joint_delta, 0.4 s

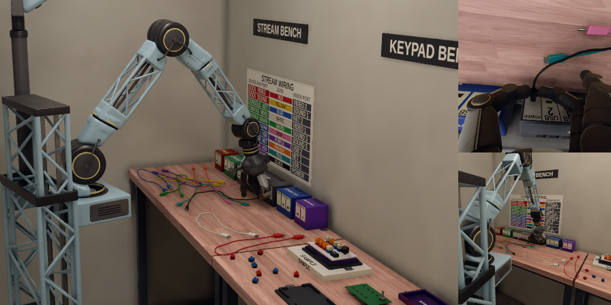R joints 15 32 8 111 -12 24 -76, 729 -114 42, 23 -6 -97, 21 98 0, 11, tips 0 -19 158, 30 96 176, 0 16 161, -30 94 176. Torso joints 468. Base. Camera -902 -2157 818, 57 79 -23, 81 -59 1

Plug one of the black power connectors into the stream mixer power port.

R517504518488516532488499t500501500i500525484m500500499r500524486 B500500500
